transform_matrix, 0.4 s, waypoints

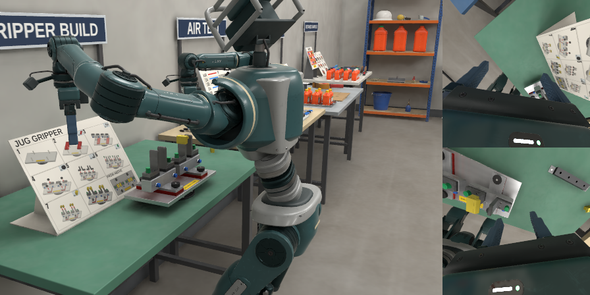R 392 -237 242, -1 0 -100, 58 -81 -1, 56. L 381 383 316, 0 0 -100, 71 -71 0, 110. Base. Camera -408 1186 578, 41 -87 -27, -91 -43 0
right matrix: 0.813 0.582 -0.012 0.392 0.582 -0.813 0.003 -0.237 -0.008 -0.010 -1.000 0.242; gripper: 0.056
left matrix: 0.707 0.707 0.001 0.381 0.707 -0.707 -0.004 0.383 -0.002 0.004 -1.000 0.316; gripper: 0.110
base: 0.000 0.000 0.000

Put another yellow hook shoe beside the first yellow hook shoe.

right matrix: 1.000 0.021 -0.017 0.409 0.021 -1.000 0.007 -0.303 -0.017 -0.007 -1.000 0.220
left matrix: 0.707 0.707 0.001 0.381 0.707 -0.707 -0.003 0.383 -0.001 0.003 -1.000 0.316
